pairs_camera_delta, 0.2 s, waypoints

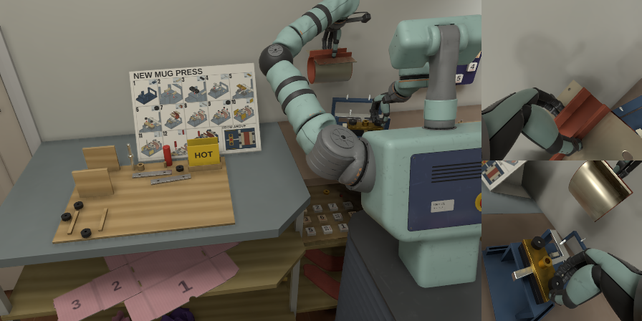R 434 -123 1190, 4 84 54, -29 -50 81, 17, tips 10 24 104, 19 54 105, 3 53 105. L 298 -362 1255, 3 84 54, 12 54 -83, 46, tips 13 -8 104, 18 -66 105, 3 -66 105. Base. Camera 688, -3 -84 -54

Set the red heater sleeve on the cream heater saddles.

R: position x=-1 y=-1 z=+0 rotation rx=+1.5 ry=+23.2 rz=+14.7 grip=-16 thumb thumb_x=+5 thumb_y=+20 thumb_z=-6 index index_x=-2 index_y=-15 index_z=-5 middle middle_x=+0 middle_y=-5 middle_z=-3 | L: position x=-1 y=+0 z=-1 grip=-15 thumb thumb_x=+0 thumb_y=-18 thumb_z=-2 index index_x=+0 index_y=+11 index_z=-1 middle middle_x=+0 middle_y=+7 middle_z=-2 | base forward=+0 left=+0 turn_left=+0.0
